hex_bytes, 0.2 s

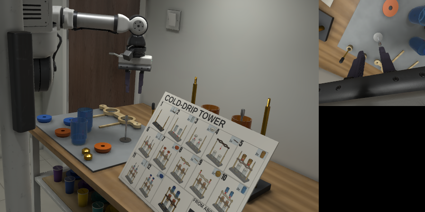R -64 328 1210, 0 100 -1, -100 0 3, 32. Base. Camera 548, 2 30 95, 100 -8 0

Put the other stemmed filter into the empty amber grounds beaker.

7208C38E6800800800B47800800800
